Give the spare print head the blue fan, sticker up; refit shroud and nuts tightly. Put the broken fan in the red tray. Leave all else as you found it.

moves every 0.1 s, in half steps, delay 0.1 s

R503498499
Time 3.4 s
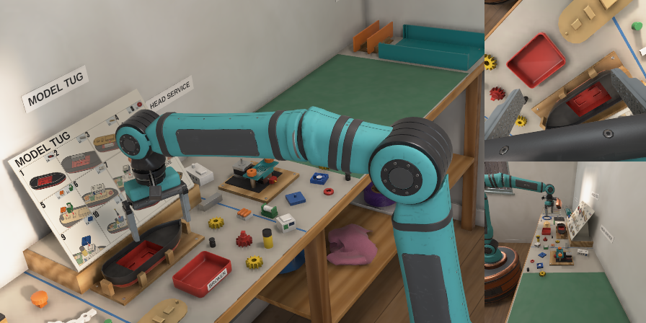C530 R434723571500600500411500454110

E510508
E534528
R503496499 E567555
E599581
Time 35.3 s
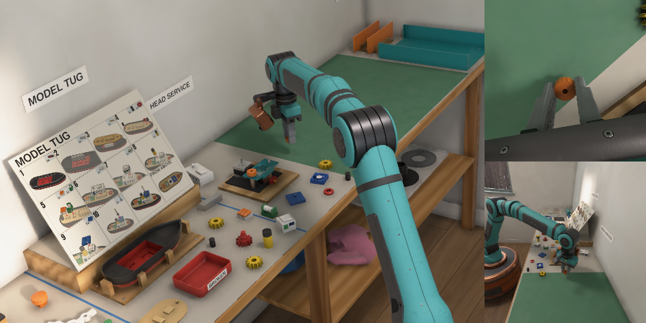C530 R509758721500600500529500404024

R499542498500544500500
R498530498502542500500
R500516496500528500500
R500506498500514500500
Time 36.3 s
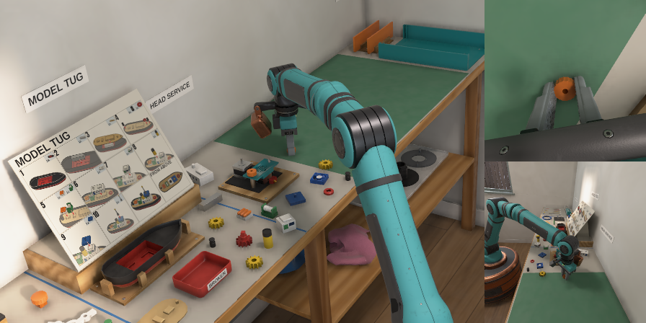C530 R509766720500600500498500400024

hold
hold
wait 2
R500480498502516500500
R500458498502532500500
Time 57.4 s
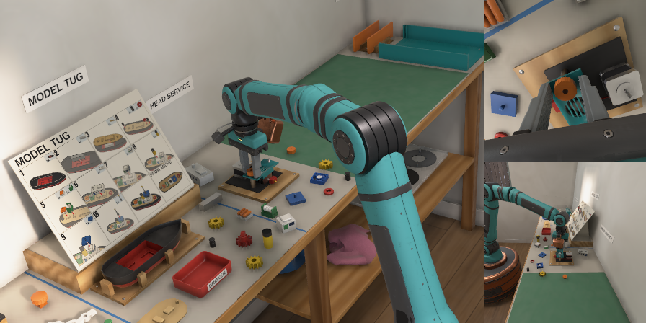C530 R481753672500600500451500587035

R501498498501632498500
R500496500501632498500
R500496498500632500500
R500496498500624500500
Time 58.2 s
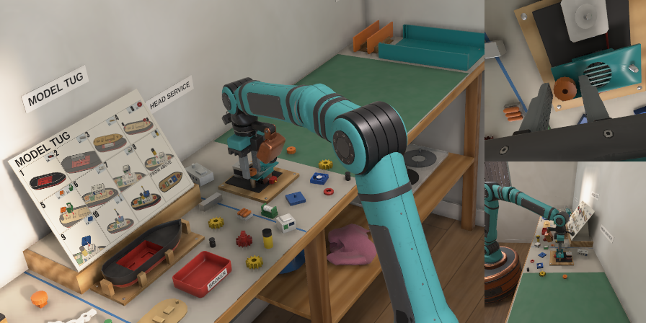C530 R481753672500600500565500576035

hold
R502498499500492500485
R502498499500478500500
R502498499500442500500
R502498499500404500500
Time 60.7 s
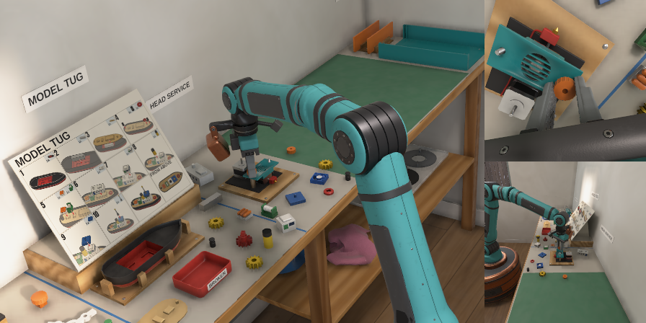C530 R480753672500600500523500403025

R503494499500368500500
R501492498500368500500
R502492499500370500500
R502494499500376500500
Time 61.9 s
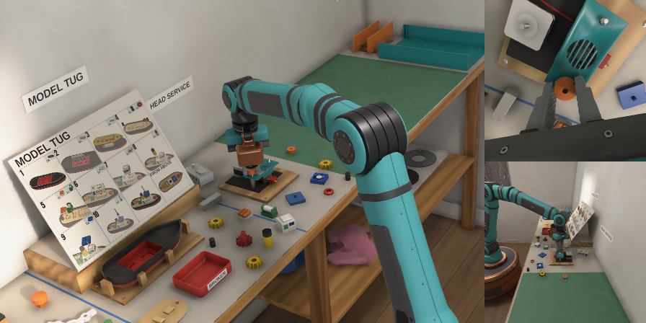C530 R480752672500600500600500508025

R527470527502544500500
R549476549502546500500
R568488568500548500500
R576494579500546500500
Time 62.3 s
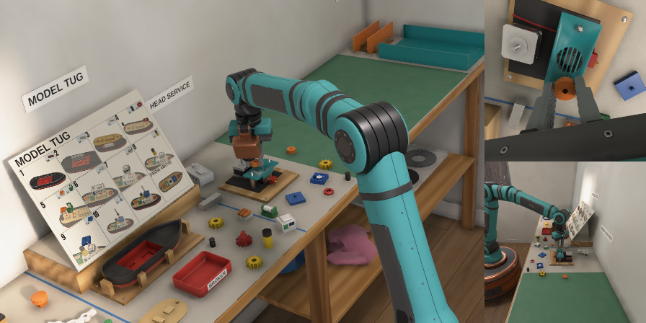C530 R485748676500600500599500484025

R580498584500546500500
R581498583502546499500
R581498584502548499500
R581498583502548499500
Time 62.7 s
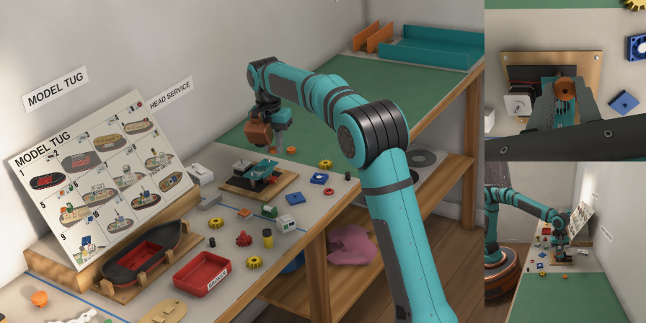C530 R499748691499600500590500456025

R580502583500546500500
R576510576500546500500
R561534561502546499500
R544558544501546499500
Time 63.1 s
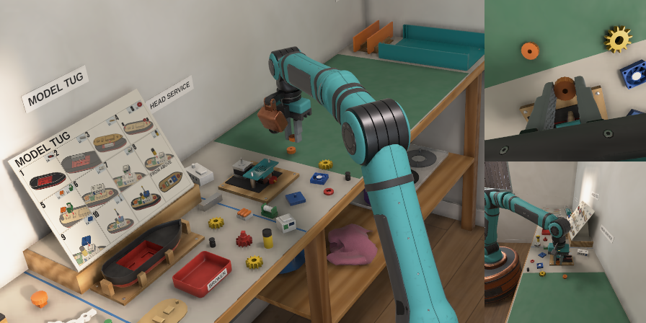C530 R513749707499600500572500431025

R522574523501546499500
R508574509500546500500
R501558498500546500500
R499540497500544500500
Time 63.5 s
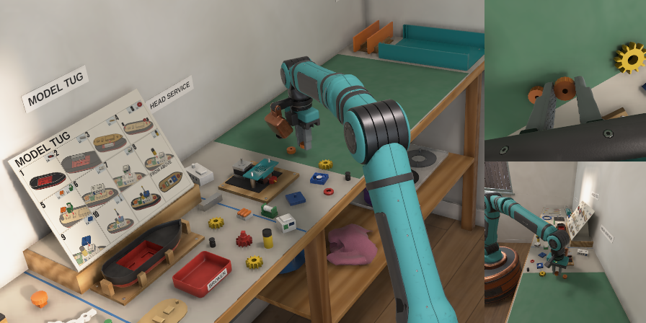C530 R519761713500600500549500413025

R499518497502530501500
hold
hold
R499498497501500498500
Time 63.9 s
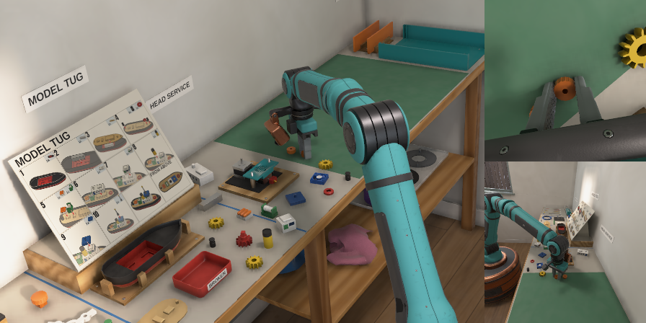C530 R519767713499600500530500405025

hold
hold
R499498497500500500513
hold
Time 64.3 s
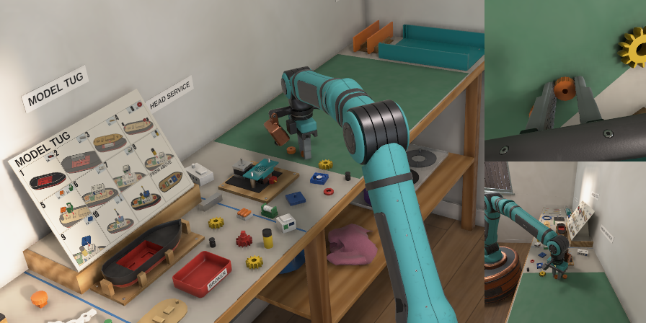C530 R519767713500600500530500405025

hold
R501496498
hold
hold
R499480497
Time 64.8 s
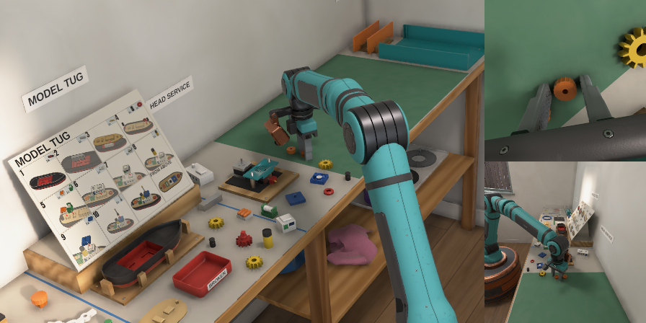C530 R519767713500600500530500405038

R499460497501504504500
R495438496503516511500
R491426495502528520505
R481424485504534524500
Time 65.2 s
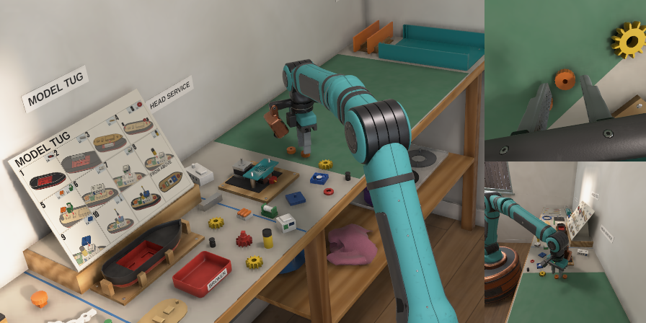C530 R519760713496600501524502403038

R471430473505536526514
R457450455506536525500
R445470444506536525513
R440486440505536526500
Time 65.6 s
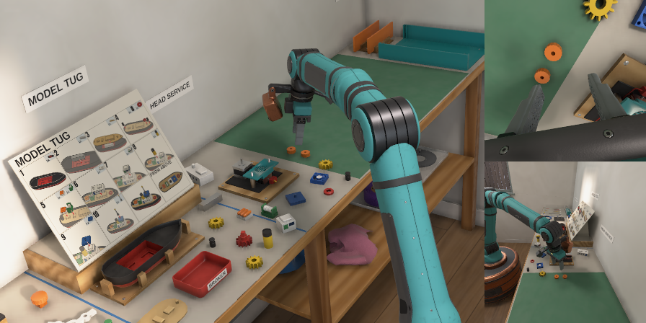C530 R511748706479598507498507400070

R441492439505536526513
R441494439504536526500
R441496438504536526514
R442494436503538526500
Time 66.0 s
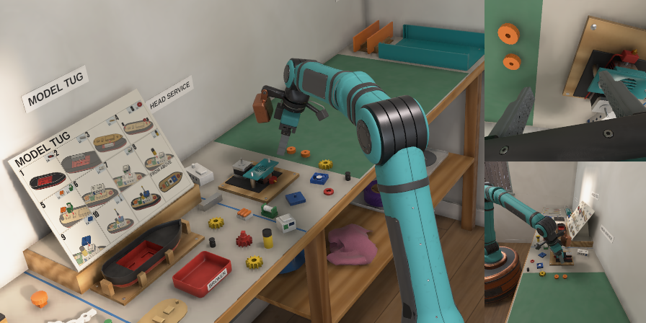C530 R502748697468594515477508403093

R444494439505538526513
R443494439505536526500
R446500443506534526500
R455506453504532522500
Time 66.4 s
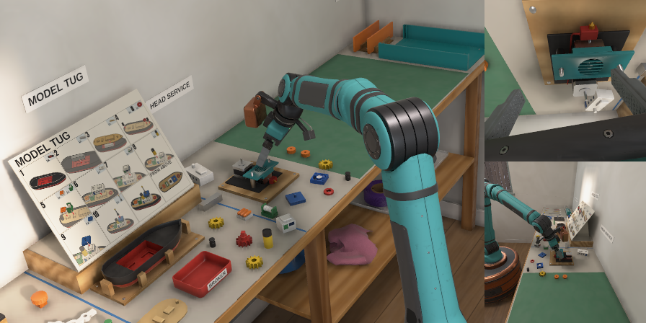C530 R490747685457586528451504413110

R470512467504528519500
R485508484501518513500
hold
hold
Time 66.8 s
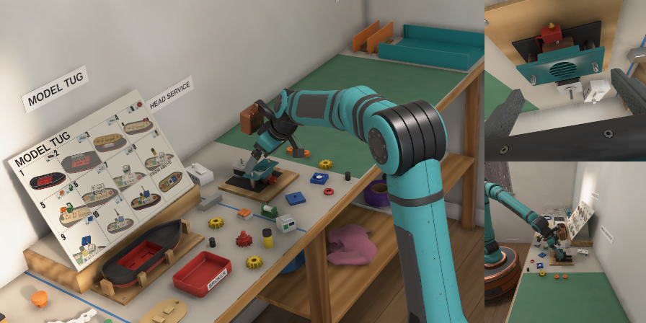C530 R486749681454582535440500420110

R502498499
hold
R500500497
R500508497
R499516498
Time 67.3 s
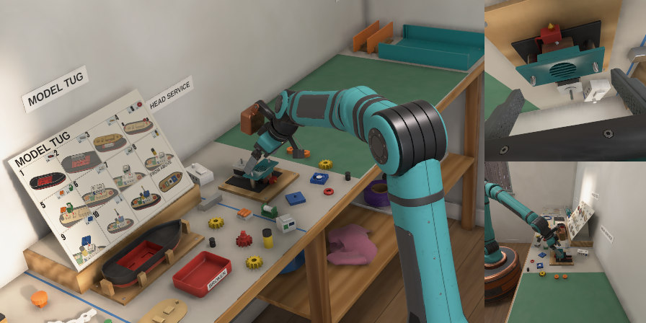C530 R486749681454581535440500420110

R500522500
R500522500
R502522499
R500518497
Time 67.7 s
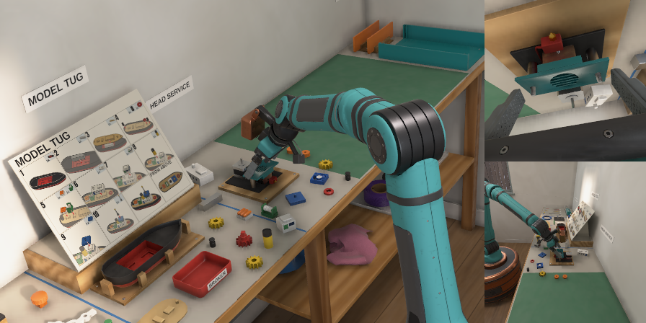C530 R486754681454582535440500420110

R500512497
hold
hold
R500496497502500499488
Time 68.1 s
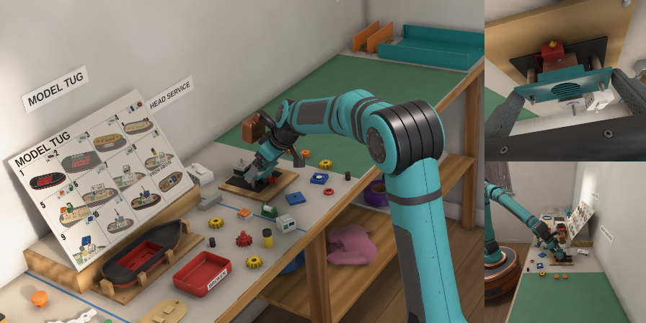C530 R486756681454581535440500420110

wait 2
R500498500
hold
R500498500500500500494
hold
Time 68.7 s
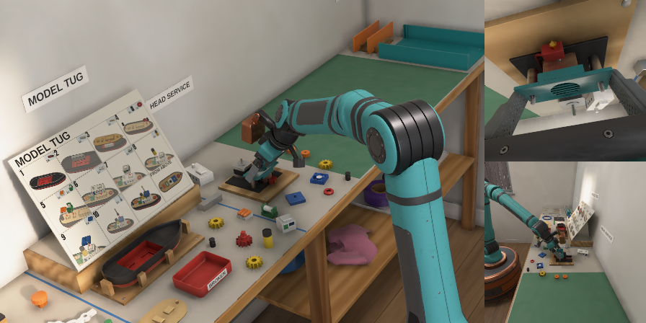C530 R486756681454582535440501420103

hold
R500484497
R502470499
R504456499
R511456504
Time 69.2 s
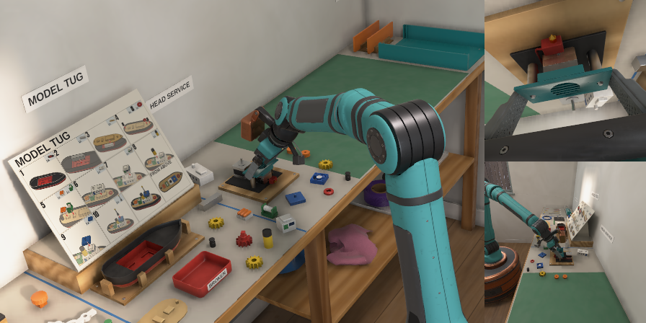C530 R486753681454582535440501420103

R531460522
R556470538
R580482557
R595492566
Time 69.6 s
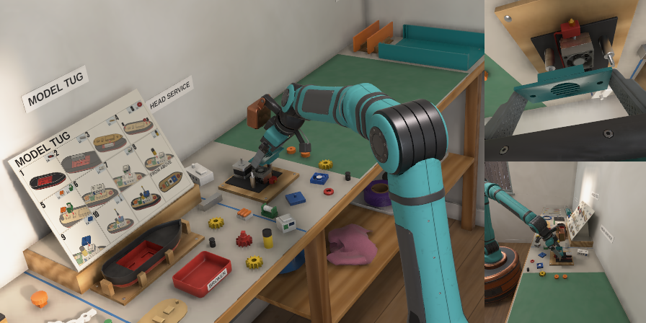C530 R493747686454582535440500420103

R603496570
R604496572
R606498571500500500500
R604498572
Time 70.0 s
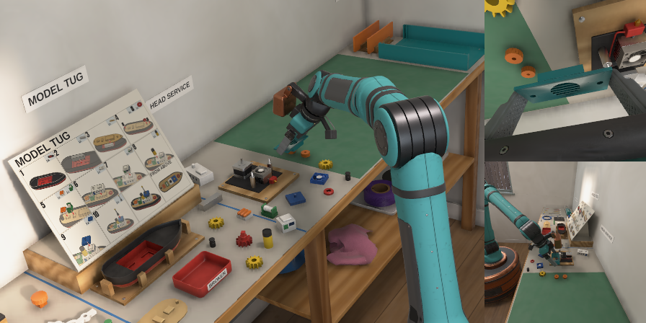C530 R511746699454582535440500420103

R604498572
R601498572
R597504567
R588514561
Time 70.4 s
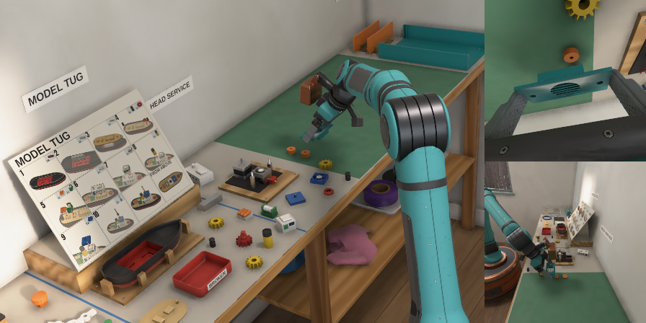C530 R530747712453582534440500420103

R567538547
R546560531
R521572514
R510568503
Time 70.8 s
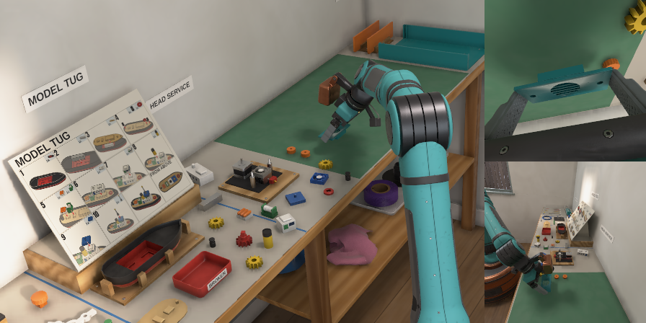C530 R542755721454582535440500420103

R500554497
R499536496
R498516497
R500506497
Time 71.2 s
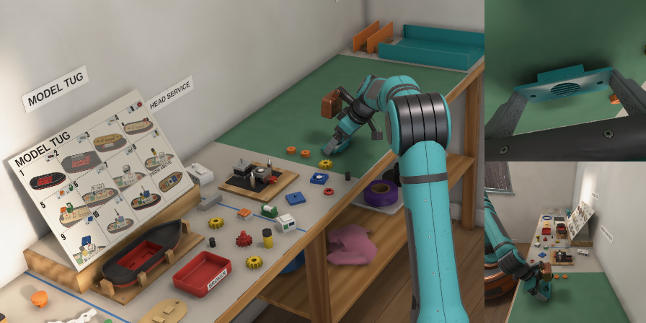C530 R543765721454582535440500420103

hold
hold
hold
R499496498500500500510
hold
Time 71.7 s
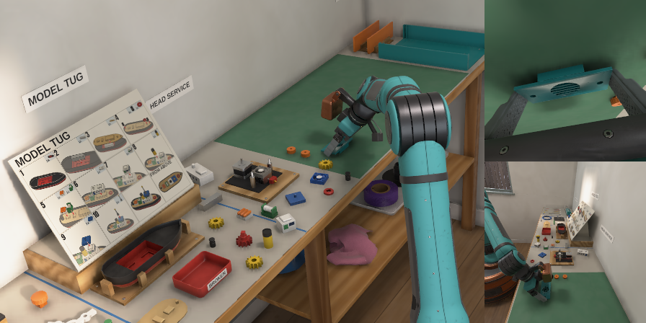C530 R543765721454582535440500420103

hold
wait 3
R499480498
R498460497
R496430495
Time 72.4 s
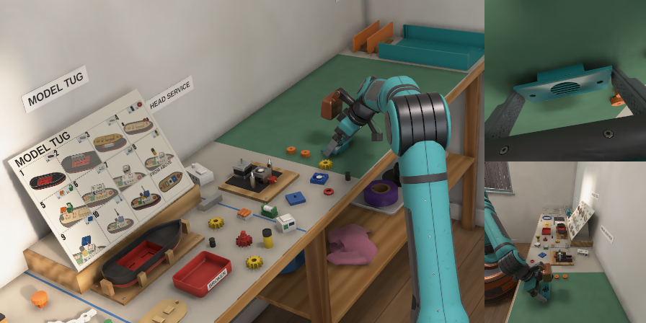C530 R543765721454582535440500420110

R490414490500500500492
R472416479
R450436463499500498482
R424460445
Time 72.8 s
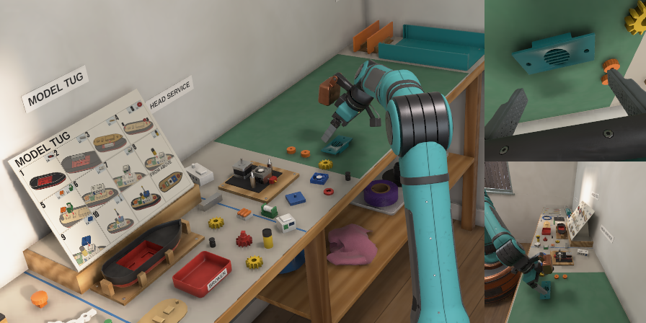C530 R541751720454582535440500420102

R406480431500500497488
R394494422
R391496422499500498489
R393498421
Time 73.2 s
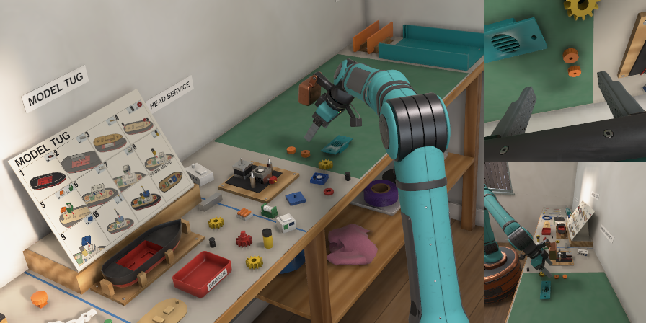C530 R525747709455582535440501420079

R393498421497500500488
R393496421
R391496422500498500489
R396498426500498500500
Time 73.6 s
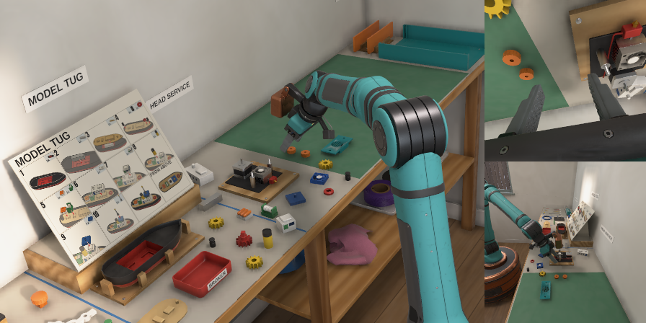C530 R506747695456583534440500420056

R407504433
R432510449499500498500
R458516467
R481512484
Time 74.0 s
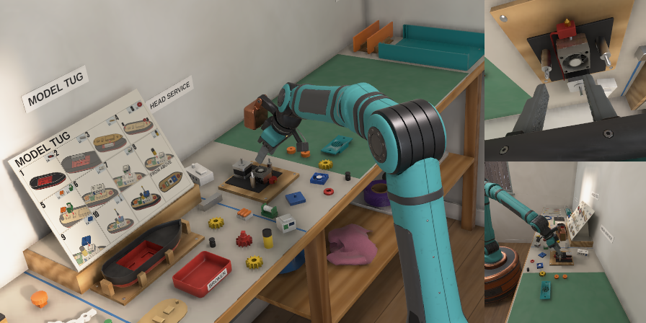C530 R488748682456584533440501420045

hold
R500498497
hold
hold
R502508499
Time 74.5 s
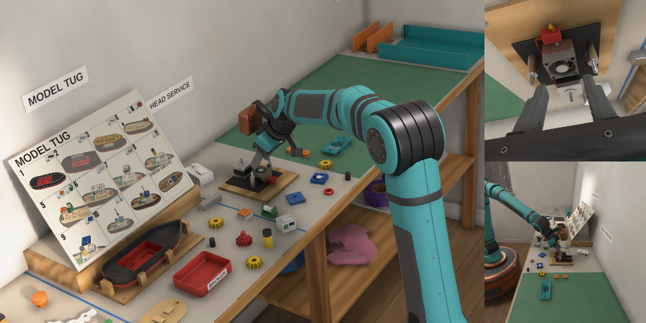C530 R486750681456584533440500420045

R502518499
R500526500
R499526498
R500524497
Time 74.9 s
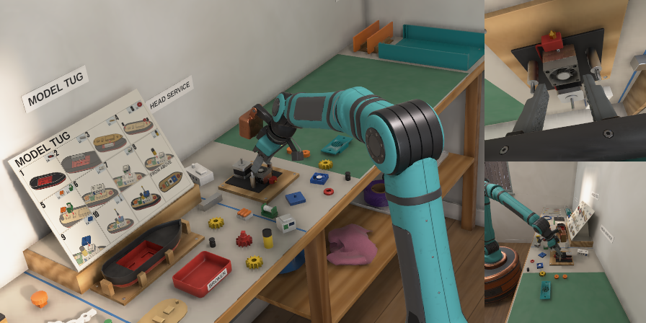C530 R486753681456584533440500420045

R500520497
R502510499
hold
hold
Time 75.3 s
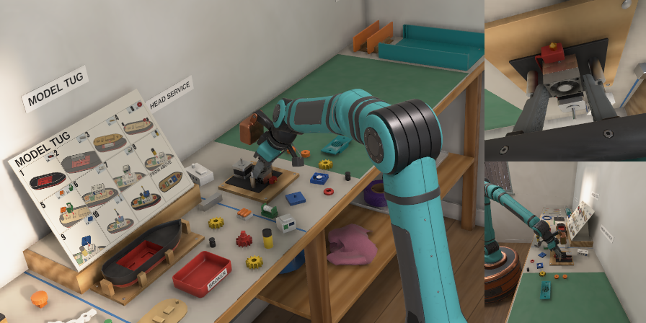C530 R486757681456584533440500420045

R500498497500500500489
hold
hold
hold
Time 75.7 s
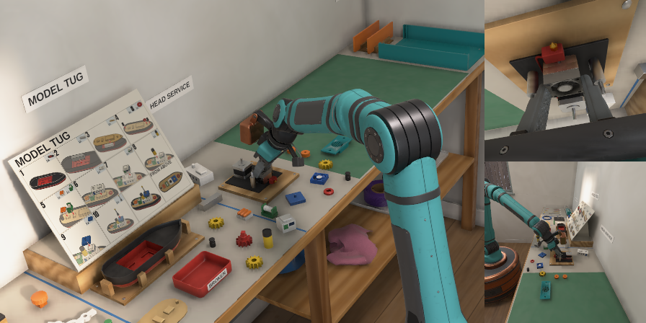C530 R486757681456584533440500420039

hold
R502498499500500500495
hold
hold
R499498498
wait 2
R500484497
R502468499
R500454497
R499448496
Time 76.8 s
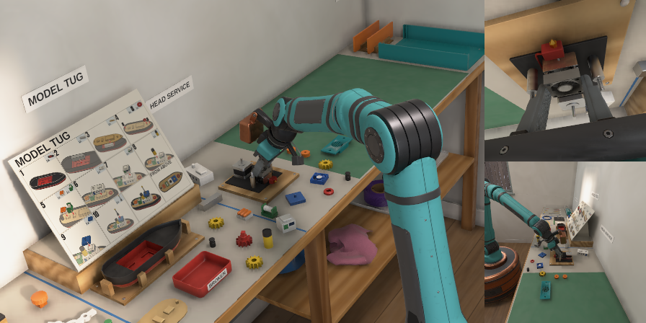C530 R486755681456584533440500420039

R493446478
R488446454
R479452421500498500500
R472462396
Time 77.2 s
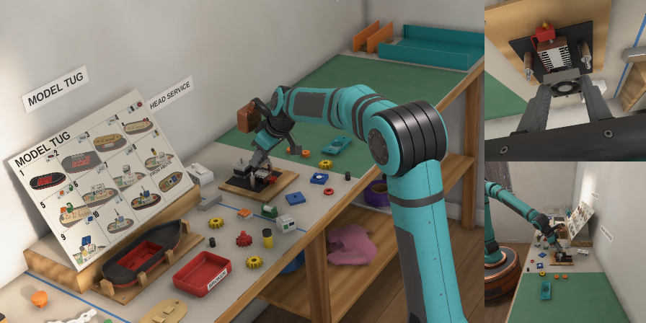C530 R485745676456584533440500420039

R469478381
R467486378
R467490378497498500500
R467490378
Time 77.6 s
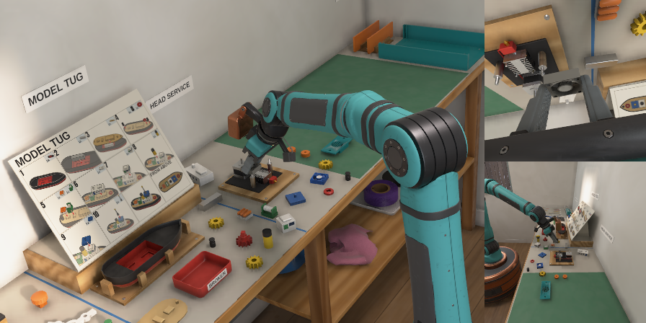C530 R480741658456584533441501420039

R467492378
R469494376
R468496377500498500500
R468498377
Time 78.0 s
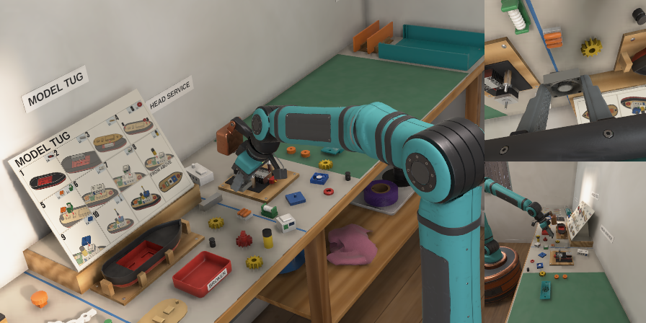C530 R473740635456584532441500419039

R468500377
R467500376498498501500
R469502377
R467504378
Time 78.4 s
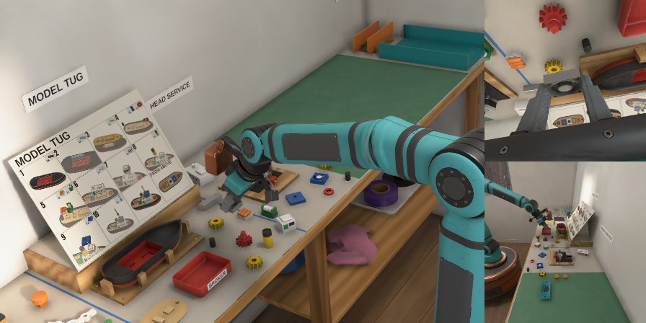C530 R467740613456584532442501419039

R468506378500498500500
R468506378
R470510384500498503500
R474514396500498503500
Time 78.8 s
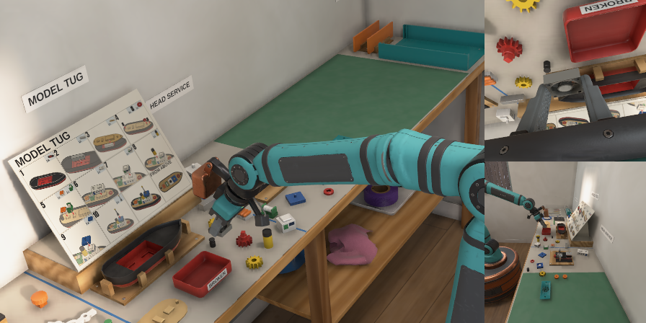C530 R461741591456584532442501418039

R480518423
R488518452
R495514479
hold
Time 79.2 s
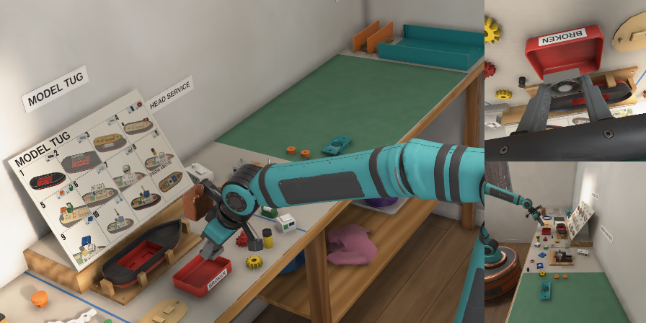C530 R457745576455583532443500418039

hold
hold
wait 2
R488508508
R475520517
